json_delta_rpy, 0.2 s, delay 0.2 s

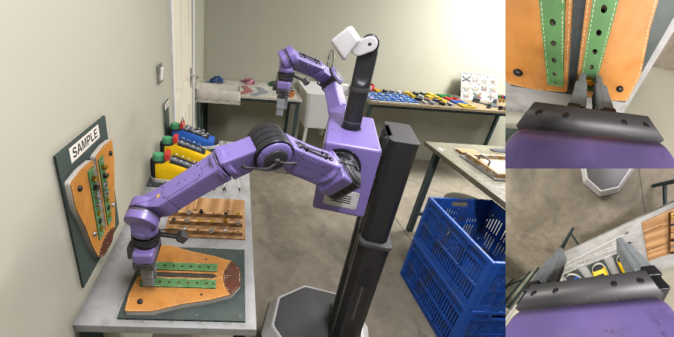R 326 -223 318, 0 0 -100, 0 100 0, 94. L 516 546 33, 0 0 -100, -28 96 0, 16. Base. Camera 140 1113 707, 19 -87 -45, -97 -25 8

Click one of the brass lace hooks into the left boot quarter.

{"left": {"rotation": {"roll": 0.0, "pitch": -0.1, "yaw": -0.1}, "grip": 0.33}}
